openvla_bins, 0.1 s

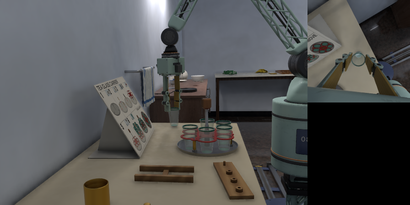R 93 17 1473, 4 99 16, 74 -14 66, 57. Camera 358, -4 -99 -16

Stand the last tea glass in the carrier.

128 120 122 128 128 128 78
